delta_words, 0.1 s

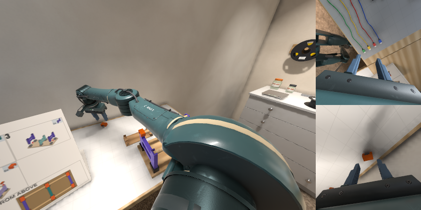R -361 407 549, 3 97 24, -99 1 12, 50. L -402 240 -205, 0 100 0, -97 0 26, 45. Base. Head -60 29. Camera 467, 0 49 87, 100 0 0

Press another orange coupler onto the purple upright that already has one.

R right 1 away 1 tipaway 0 L right 0 B500500500 E500500
